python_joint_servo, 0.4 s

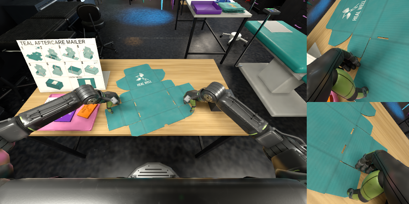R joints 30 44 -40 110 39 -76 28, 466 -205 822, -13 -3 -99, 96 27 -13, 53, tips 15 13 125, 21 80 125, 4 81 125, -12 82 122, -28 84 109. L joints 44 56 -63 111 45 -62 40, 460 224 818, -11 2 -99, -96 25 12, 53, tips 15 -12 124, 21 -79 125, 4 -81 125, -13 -82 121, -27 -84 109. Torso joints 421. Base. Head 0 54. Camera 95 0 1380, 58 0 -81, 0 -100 0
right.servo_j([0.527, 0.763, -0.706, 1.919, 0.681, -1.324, 0.496])
right.gripper.move(0.053)
right.move_thumb(0.015, 0.013, 0.125)
right.move_index(0.021, 0.080, 0.125)
right.move_middle(0.004, 0.081, 0.125)
right.move_ring(-0.012, 0.082, 0.122)
right.move_little(-0.028, 0.084, 0.109)
left.servo_j([0.775, 0.976, -1.093, 1.934, 0.784, -1.090, 0.701])
left.gripper.move(0.053)
left.move_thumb(0.015, -0.012, 0.124)
left.move_index(0.021, -0.079, 0.125)
left.move_middle(0.004, -0.081, 0.125)
left.move_ring(-0.013, -0.082, 0.121)
left.move_little(-0.027, -0.084, 0.109)
torso.move(0.421)
base.move(0.000, 0.000, 0.000)
head.move(-0.001, 0.948)

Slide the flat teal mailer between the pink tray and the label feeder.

right.servo_j([0.702, 0.630, -0.725, 1.691, 0.716, -1.363, 0.405])
right.move_index(0.022, 0.081, 0.125)
right.move_ring(-0.013, 0.082, 0.122)
left.servo_j([0.775, 0.975, -1.095, 1.932, 0.787, -1.095, 0.699])
left.move_index(0.021, -0.080, 0.126)
left.move_middle(0.004, -0.082, 0.125)
head.move(0.000, 0.948)
